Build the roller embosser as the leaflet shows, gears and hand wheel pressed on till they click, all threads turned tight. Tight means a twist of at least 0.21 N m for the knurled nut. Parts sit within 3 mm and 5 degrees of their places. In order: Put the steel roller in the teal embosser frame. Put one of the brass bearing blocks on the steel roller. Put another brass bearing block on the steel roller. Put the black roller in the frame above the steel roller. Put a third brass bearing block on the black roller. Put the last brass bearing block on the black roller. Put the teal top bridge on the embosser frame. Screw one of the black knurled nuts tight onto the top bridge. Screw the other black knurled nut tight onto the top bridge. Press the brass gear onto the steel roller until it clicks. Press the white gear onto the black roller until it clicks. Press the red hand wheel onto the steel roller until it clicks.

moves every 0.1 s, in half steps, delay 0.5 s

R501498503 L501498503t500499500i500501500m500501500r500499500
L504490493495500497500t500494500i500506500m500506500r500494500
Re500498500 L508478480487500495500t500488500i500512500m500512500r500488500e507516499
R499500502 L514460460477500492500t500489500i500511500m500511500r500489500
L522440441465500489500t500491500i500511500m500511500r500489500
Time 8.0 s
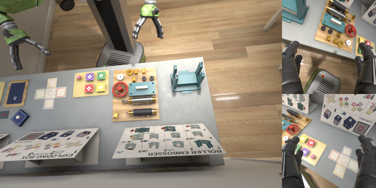C569 R346658358537562431414495449126t518426647i518574647m482574647r482426647e341649470 L485683400486572432410463479126t518574647i518426647m482426647r482574647e421653462

L528422429456498486500t500494500i500511500m500511500r500489500
L533410425449496485500t500495500i500511500m500511500r500489500
L535398426446494483500t500495500i500511500m500511500r500489500
L536392431447492481500t500493500i500511500m500511500r500489500
L538386441444490482500t500492500i500511500m500511500r500489500
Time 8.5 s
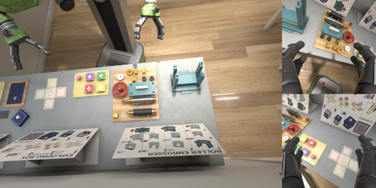C569 R346658358537562431414495449126t518426647i518574647m482574647r482426647e341649470 L487678395488567427408464482109t518563647i518437647m482437647r482563647e422655462

L540382449444488482500t500492500i500512500m500512500r500489500
L544378460445484484500t500491500i500511500m500511500r500489500
L547378471446480487500t500491500i500505500m500505500r500495500
L546386481449478489500t500492500i500504500m500504500r500495500
L542398488455478492500t500490500
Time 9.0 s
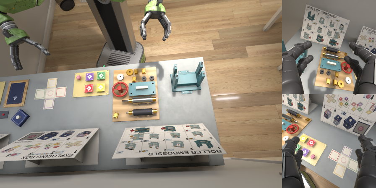C569 R346658358537562431414495449126t518426647i518574647m482574647r482426647e341649470 L496651374499528404404474493080t518551647i518455647m482455647r482545647e428659461

L534420495463480494500t500491498i500516496m500516496r500484496
L525442500472486497500t500498500i500501500m500501500r500499500
L514466503483490498500t500494499i500506499m500506499r500495499
L507486504t500500501i500494501m500494501r500507501
L501496503
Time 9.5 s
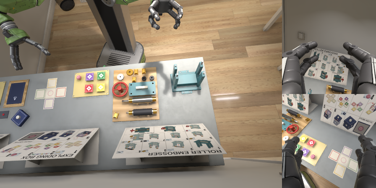C569 R346658358537562431414495449126t518426647i518574647m482574647r482426647e341649470 L508620365514482403402482489055t518538647i518467647m482467647r482533647e436662459

Li500495501m500495501
Lt500501500
hold
hold
L499498506
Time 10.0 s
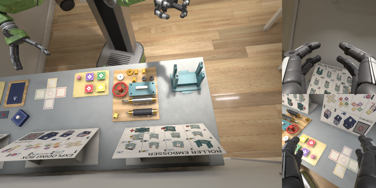C569 R346658358537562431414495449126t518426647i518574647m482574647r482426647e341649470 L513609364522466409403482483040t518529646i518473646m482473646r482527646e439663457

hold
hold
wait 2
L501494503497500501500
L504488502494500503500
L506478501489500508500
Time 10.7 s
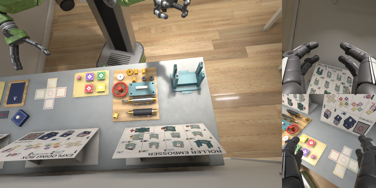C569 R346658358537562431414495449126t518426647i518574647m482574647r482426647e341649470 L513609365523466409403482483047t518532647i518469647m482469647r482532646e439663458

L511470501483500511500
L515460501478500516500
L520454501474498520500
L524450501468498526500
L530450502464498531500
L537450506461496531500
L545446513466486523500
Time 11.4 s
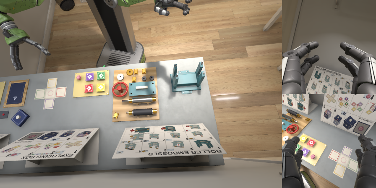C569 R346658358537562431414495449126t518426647i518574647m482574647r482426647e341649470 L514605364524460412404476485047t518532647i518469647m482469647r482532646e440663457

L551440518473472513500
L553438524477462508500
L554442526481458510500
L553450528483458516500
L549462528486458522500
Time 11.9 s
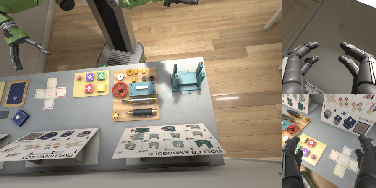C569 R346658358537562431414495449126t518426647i518574647m482574647r482426647e341649470 L522592365537444426413451494047t518532647i518469647m482469647r482532646e445663453

L546474524490460528500
L540488519493464535500
L533502511496470538500
L524514501500474543500
L514522491504480548500
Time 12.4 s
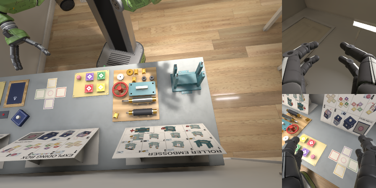C569 R346658358537562431414495449126t518426647i518574647m482574647r482426647e341649470 L535579369559436450421441482047t518532647i518469647m482469647r482532646e452660445

L501530480508488549500
L489536469510496550500
L477540463511502549500
L464540456513508548500
L453550444515516549500
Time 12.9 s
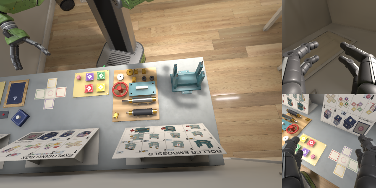C569 R346658358537562431414495449126t518426647i518574647m482574647r482426647e341649470 L548577374588458478453419466047t518532647i518469647m482469647r482532646e455648438

L440574430519528551500
L426602418525540552500
L405638409532554555500
L384662412534562556500
L368662428533564553500
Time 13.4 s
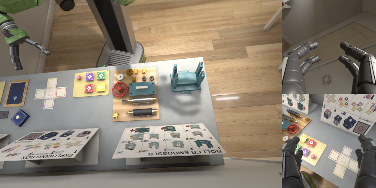C569 R346658358537562431414495449126t518426647i518574647m482574647r482426647e341649470 L546587366598496480487410458047t518532647i518469647m482469647r482532646e455637430

L367640452528558549500
L379610472523552542500
L397584486518544534500
L419558496513534527500
L444538500509522518500
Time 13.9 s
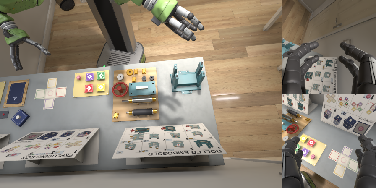C569 R346658358537562431414495449126t518426647i518574647m482574647r482426647e341649470 L522619342573549453509424435047t518532647i518469647m482469647r482532646e452633429

L471518503505512512500
L489506503
hold
L501500503
hold
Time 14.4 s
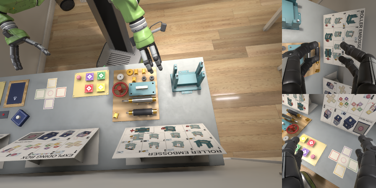C569 R346658358537562431414495449126t518426647i518574647m482574647r482426647e341649470 L492647334529578444501441419047t518532647i518469647m482469647r482532646e449635432

hold
hold
hold
R501502503 L499500502
R501512503e500512500 L499510502e500512500
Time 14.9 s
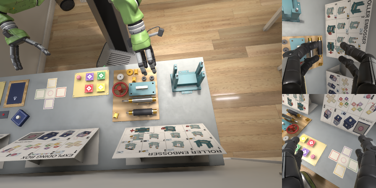C569 R346658358537562431414495449126t518426647i518574647m482574647r482426647e341649470 L488649334522580444499443418047t518532647i518469647m482469647r482532646e449635432

R499524502e500526500 L498524504e500526500
R499530502e499534497 L498530504e500534500
R499522502e499526497 L499522502e500526500
hold
hold
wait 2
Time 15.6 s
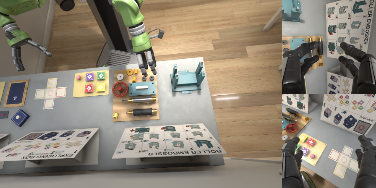C569 R346662358537562431414495449126t518426647i518574647m482574647r482426647e341651471 L488653334522580444499443418047t518532647i518469647m482469647r482532646e449638433

hold
B502499499
B512497497
B525493494
B535490491
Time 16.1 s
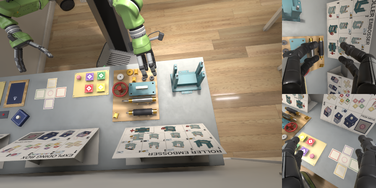C569 R346663358537562431414495449126t518426647i518574647m482574647r482426647e341655470 L488655334522580444499443418047t518532647i518469647m482469647r482532646e449641432

L490504488501500498500 B537489490
L491502491 B531491492
B518495496
hold
hold
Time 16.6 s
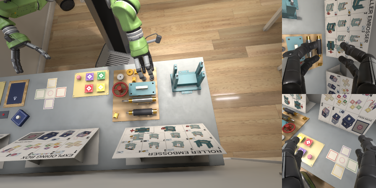C569 R342662355536562430413494450126t518426647i518574647m482574647r482426647e338655467 L484654329521580443499442418047t518532647i518469647m482469647r482532646e446641428

hold
hold
hold
hold
hold
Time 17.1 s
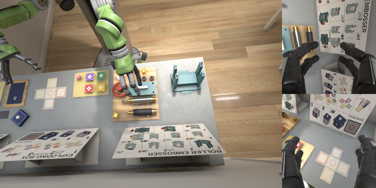C569 R331664344536562430413496452126t518426647i518574647m482574647r482426647e331655458 L472655315521580444496443418047t518532647i518469647m482469647r482532646e438641416

hold
hold
hold
L499518506502500501500
L496542507504500502500
